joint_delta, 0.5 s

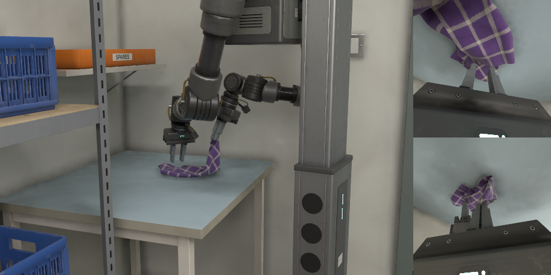R joints -17 4 -31 123 34 -84 -78, 328 -117 919, 31 21 -93, -92 31 -24, 2. L joints 17 -6 -45 71 -12 -70 24, 461 -62 834, 24 -17 -95, 56 83 0, 27. Torso joints 945. Base. Camera -532 1389 1236, 50 -85 -18, -86 -51 -1

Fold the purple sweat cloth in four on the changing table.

R498497503499499501496499 L522495470420501564543500 B500500500
